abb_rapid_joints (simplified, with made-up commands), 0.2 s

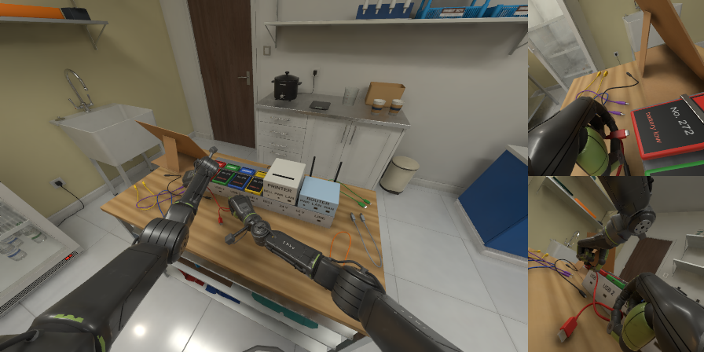R joints 43 -2 -69 58 -56 -17 106, 597 181 55, 51 50 -70, 62 34 70, 0, tips 19 40 105, 20 49 106, 7 45 62, -10 43 56, -22 42 51. L joints 57 7 -13 37 -26 -75 97, 702 352 76, 33 2 -94, -10 -99 -6, 0, tips 15 -35 106, 19 -55 108, 7 -45 63, -10 -43 56, -22 -42 51. Torso joints 468. Base. Head 4 39. Camera 111 7 628, 77 5 -63, 7 -100 0
T_ROB_R: MoveAbsJ [43.1,-1.7,-68.9,57.7,-56.1,-16.7,106.3], v10, fine, tool0;
T_ROB_R: g_MoveTo 0.0;
T_ROB_R: Set_thumb [18.9,40.3,105.0];
T_ROB_R: Set_index [19.7,49.3,105.9];
T_ROB_R: Set_middle [6.8,44.8,62.4];
T_ROB_R: Set_ring [-9.9,43.0,55.8];
T_ROB_R: Set_little [-21.6,41.8,50.6];
T_ROB_L: MoveAbsJ [57.3,6.8,-13.2,37.3,-25.9,-75.2,97.2], v10, fine, tool0;
T_ROB_L: g_MoveTo 0.2;
T_ROB_L: Set_thumb [14.7,-34.9,105.9];
T_ROB_L: Set_index [18.7,-55.5,107.6];
T_ROB_L: Set_middle [6.6,-44.7,62.9];
T_ROB_L: Set_ring [-9.9,-43.1,55.9];
T_ROB_L: Set_little [-21.9,-42.2,51.3];
Set_torso [468.3];
Set_base [0.0,0.0,0.0];
Set_head [3.8,39.0];

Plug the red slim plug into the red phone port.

T_ROB_R: Set_thumb [20.3,57.8,92.7];
T_ROB_R: Set_index [23.5,32.7,93.2];
T_ROB_R: Set_middle [6.8,44.9,62.4];
T_ROB_R: Set_ring [-10.0,43.2,55.6];
T_ROB_R: Set_little [-21.3,41.5,50.7];
T_ROB_L: MoveAbsJ [57.7,6.7,-13.2,36.5,-25.9,-74.9,97.4], v20, fine, tool0;
T_ROB_L: g_MoveTo 0.3;
T_ROB_L: Set_thumb [19.6,-55.5,92.7];
T_ROB_L: Set_index [22.8,-35.7,92.8];
T_ROB_L: Set_middle [6.6,-44.8,62.4];
T_ROB_L: Set_ring [-10.0,-43.4,56.2];
T_ROB_L: Set_little [-21.5,-42.2,51.4];
Set_base [-0.2,-0.1,0.0];
